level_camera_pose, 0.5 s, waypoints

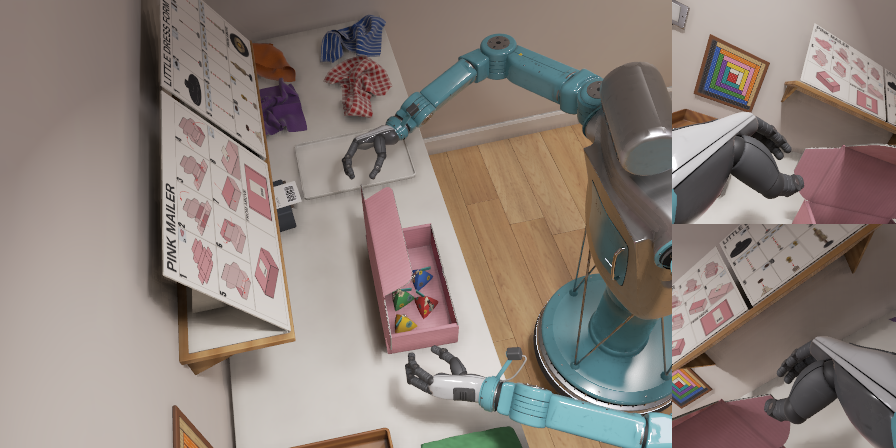R -85 1213 1029, -22 24 -95, -97 0 23, 36, tips 15 22 124, 21 72 125, 4 73 126. L 27 1225 553, -45 35 82, 89 17 41, 36, tips 15 -21 125, 21 -72 126, 4 -72 125. Base. Camera 2213, -10 80 59, 99 12 0
R479803507478524405403500523036t500500500i500500500m500500500 L507806388455535582589517541036t500500500i500500500m500500500 B500500500

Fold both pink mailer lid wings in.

R479803507478524406403500523036 L500804390445524580583500556036
